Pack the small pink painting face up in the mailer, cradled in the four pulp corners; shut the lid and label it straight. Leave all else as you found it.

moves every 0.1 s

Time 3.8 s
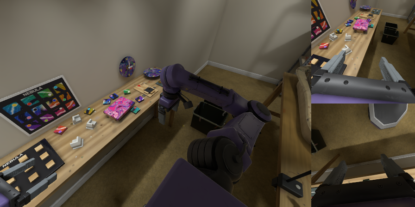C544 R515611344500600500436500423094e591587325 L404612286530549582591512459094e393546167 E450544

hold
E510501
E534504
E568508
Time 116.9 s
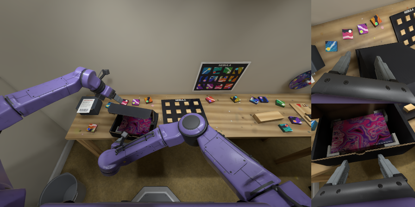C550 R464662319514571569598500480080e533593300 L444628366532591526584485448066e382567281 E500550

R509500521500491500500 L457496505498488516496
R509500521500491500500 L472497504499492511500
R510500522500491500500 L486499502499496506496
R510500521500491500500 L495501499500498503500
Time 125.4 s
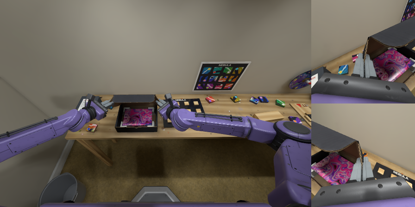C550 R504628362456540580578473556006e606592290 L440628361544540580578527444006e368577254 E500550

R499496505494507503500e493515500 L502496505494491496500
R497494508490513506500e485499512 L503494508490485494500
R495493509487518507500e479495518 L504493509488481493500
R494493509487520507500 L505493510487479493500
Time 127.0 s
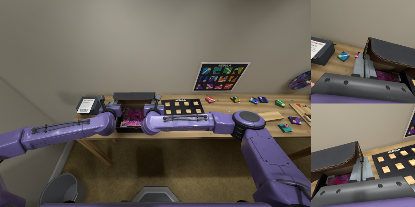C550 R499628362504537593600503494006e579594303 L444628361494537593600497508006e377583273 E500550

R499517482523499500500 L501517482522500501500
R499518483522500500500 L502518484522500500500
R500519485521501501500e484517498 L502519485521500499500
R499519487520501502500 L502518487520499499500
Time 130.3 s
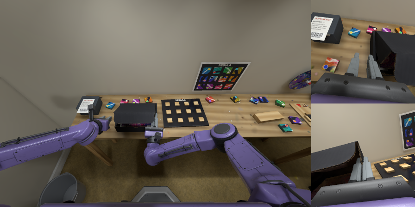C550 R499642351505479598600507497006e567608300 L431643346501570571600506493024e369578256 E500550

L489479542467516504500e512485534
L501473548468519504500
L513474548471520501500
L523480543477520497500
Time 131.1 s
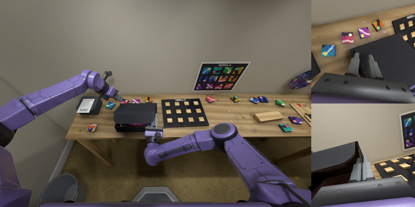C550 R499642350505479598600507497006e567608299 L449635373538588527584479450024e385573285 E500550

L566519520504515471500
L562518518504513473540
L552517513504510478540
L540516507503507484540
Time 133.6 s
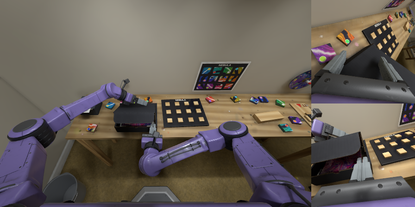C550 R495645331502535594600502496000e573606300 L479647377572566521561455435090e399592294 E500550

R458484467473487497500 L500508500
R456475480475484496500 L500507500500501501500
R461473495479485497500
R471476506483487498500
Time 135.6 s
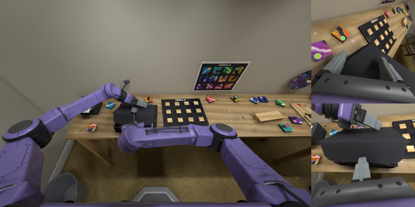C550 R473638332488571570599500516000e562608300 L479645373573566517557455432090e397591293 E500550

R501509511 L500502499
R501510510 L500505501
R501510510 L501507502
R501510508 L501508502
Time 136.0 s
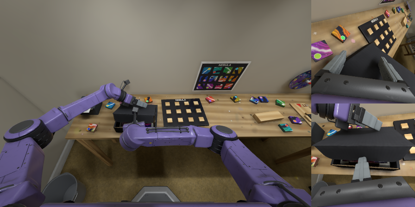C550 R473641335488571570599500516000e563610299 L479646373573566516557454431090e398592293 E500550

R501510506 L501508502501501501500
R500511503 L500509501
R500512500 L500508501503500501500
R500511499 L500508500503500501500
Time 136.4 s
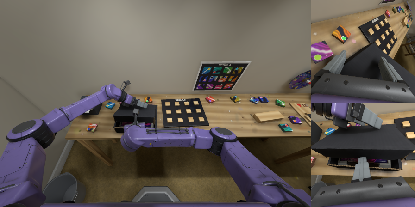C550 R473645336488571570599500516000e563612298 L479648374573566517557455431090e399593294 E500550

R500507499
hold
R500501501
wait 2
R500504500 L499505500502501501500
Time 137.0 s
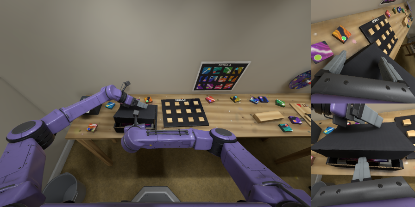C550 R473646335488571570599500516000e563613297 L479649374573565518557456430090e398593293 E500550

R500508499 L500507500504501501500
R500511498 L500508501505500501500
R499510498 L500507501505500501500
R499508498 L500507501504500501500
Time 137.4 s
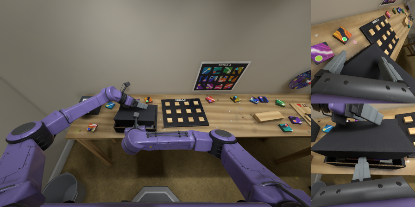C550 R473649334488571570599500516000e563614296 L479650374574564521557459428090e398594293 E500550

R500505498 L500507500503501501500
R500503497 L500507500503501501500
R500502496 L500506501
R499501493 L500505501503500501500
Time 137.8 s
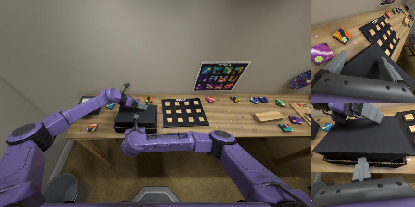C550 R473651333488571570599500516000e563615296 L479650374574563523556461427090e397595292 E500550

R499499489 L500506502
R500494485e498499500 L500507502503500502500
R501489481 L500508503503500502500
R502482475 L500509503505500502500
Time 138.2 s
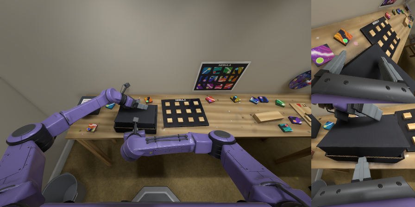C550 R473649328488571570599500516000e563615296 L480651375574563524556462426090e397596292 E500550

R503479471 L499510502505500501500
R502481473 L499511501506501502500
R502487481 L499506503506500501500
R501493489 L500507502506500502500
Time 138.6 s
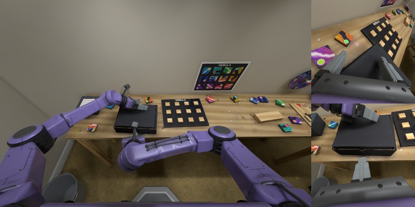C550 R474643319488571570599501516000e562611299 L480652375574561527556466424090e397597291 E500550

L500507502505500501500
L500508502504500502500
L499507502504500501500
hold
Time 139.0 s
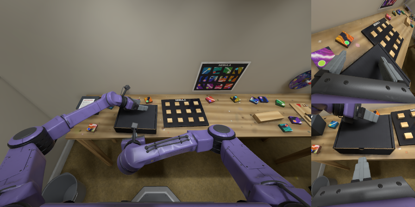C550 R474642317488571570599500516000e562610299 L480653376574559531556470423091e397598290 E500550

hold
L497501500
L494495498
L488484496
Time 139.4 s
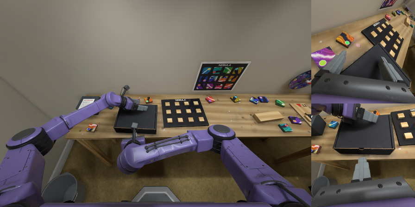C550 R474642317488571570599500516000e562610299 L479653375574559531556471422090e396598289 E500550

L485473495
L483468493
L485470493
L488477495
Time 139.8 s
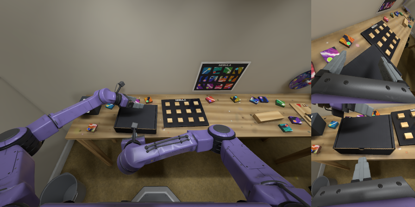C550 R474642317488571570599500516000e562610299 L473643373574559532556472422090e390593286 E500550

L492485497
hold
hold
hold
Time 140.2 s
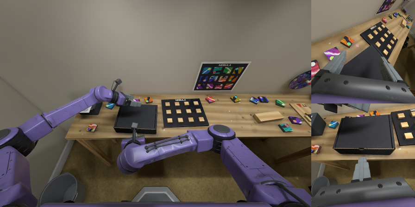C550 R474642317488571570599500516000e562610299 L471639372574560532556472422090e388591285 E500550

B500500501
B500500511
B500500529
R499500500 L498500499 B500500548
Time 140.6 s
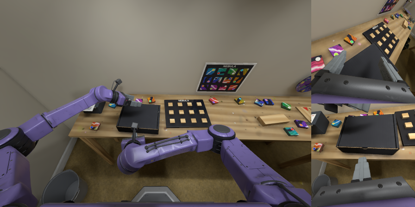C550 R474642317488571570599501516000e563610297 L471639372574560532556472422090e388591286 E500550

B500500558
L497499499 B500500558
R499500499 B500500548
B500500531
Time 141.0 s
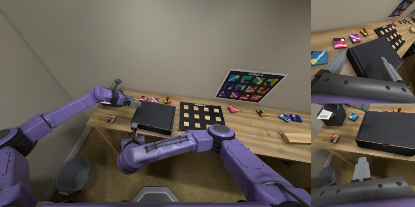C550 R474642317488571570599500516000e563610298 L471639372574559532556472422090e389591286 E500550

R502500500 L503500500
R503500501
hold
L501500500
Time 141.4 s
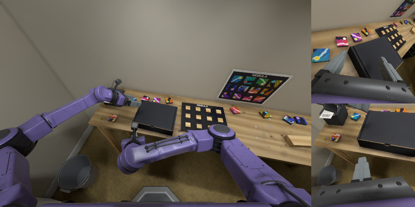C550 R474642317488571570599500516000e562610299 L471639372574560532556472422090e387591284 E500550

hold
hold
L495502499500501506460
L489505498500501514460
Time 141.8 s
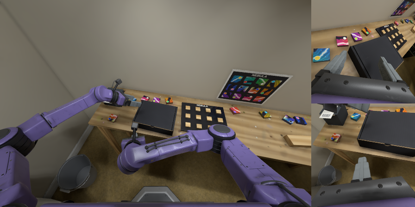C550 R474642317488571570599500516000e562610299 L470640372572562531557474422073e387590285 E500550

L480508496500502523460
L474510495501502530469
L469511495501502534500
L468511495503501535500
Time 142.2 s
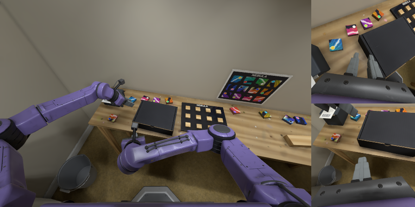C550 R474642317488571570599500516000e562610299 L461643370546583531560496420026e387581287 E500550

L467510496504501535500
L466509496507500534500
L466508497509499534500
L466507497512499533500
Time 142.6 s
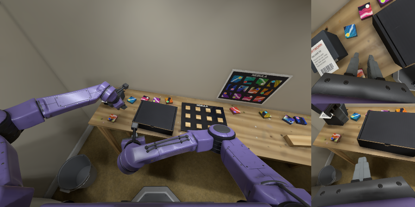C550 R474642317488571570599500516000e562610299 L449646369509592539555528422026e389573289 E500550

L467506498515500532500e503490503
L466505498518501530500e503493502
L467504498521501528500e500498500
L467504498523502526500e499499499
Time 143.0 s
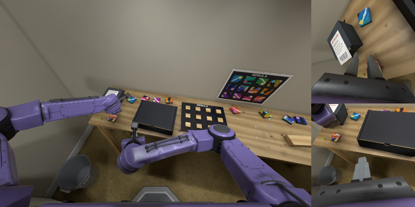C550 R474642317488571570599500516000e562610299 L437648369478578559538562432026e389570289 E500550

L469502499525504522500
L470502498527507519500
L471501499529509515500
L473501498529512512500
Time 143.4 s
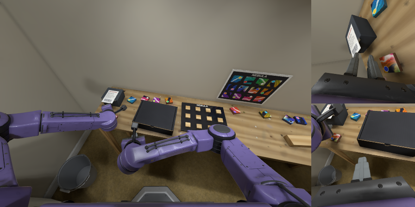C550 R474642317488571570599500516000e562610299 L427649368469552579519585451026e387571287 E500550

L475501498529514509500
L478501497527515507500
L483501497521512505500
L488501497515509503500
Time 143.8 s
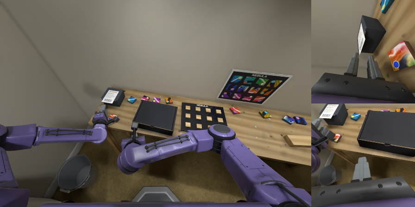C550 R474642317488571570599500516000e562610299 L419649367481519596504598481026e382577282 E500550

L495500498508505502500
L498500499
hold
hold
L500500506
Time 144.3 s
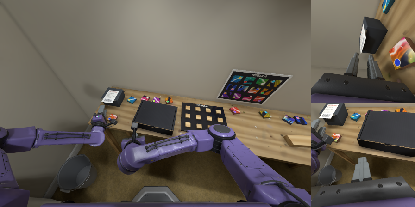C550 R474642317488571570599500516000e562610299 L418649367484514598502599486026e382578281 E500550

L501501513
L502501522
L504502526500501500500
L504501526
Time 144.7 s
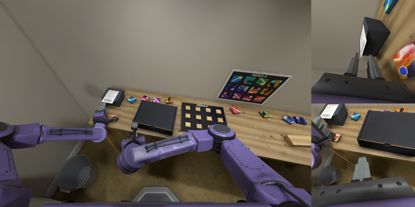C550 R474642317488571570599500516000e562610299 L418649373484514598502599486026e384579284 E500550

L504501522
L503500517e508504508
L502500513e505505504
L502499508e503502503
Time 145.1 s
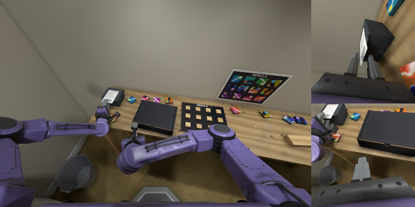C550 R474642317488571570599500516000e562610299 L419650380485514598502599486026e388580287 E500550

Le502500502
hold
L500500500
hold
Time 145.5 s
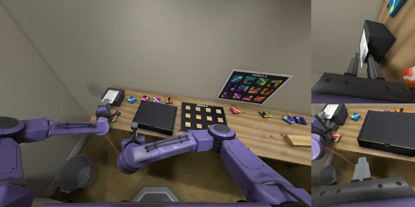C550 R474642317488571570599500516000e562610299 L420649381485514598502599486026e388580288 E500550

L500500500500500500494
hold
hold
L500500500500500500494
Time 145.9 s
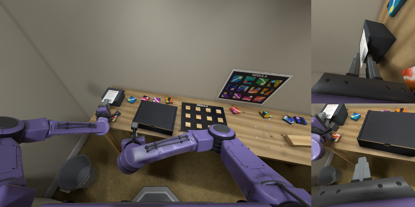C550 R474642317488571570599500516000e562610299 L420650381485514598502599486020e388580288 E500550

hold
L500500500500500500495
hold
L500500499500500500497
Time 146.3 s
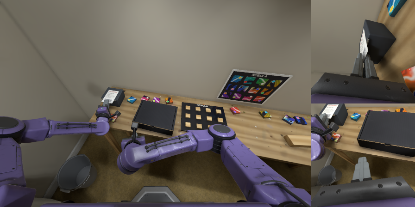C550 R474642317488571570599500516000e562610299 L420650381485514598503599486009e388580288 E500550

hold
L500500500500500500497
hold
hold
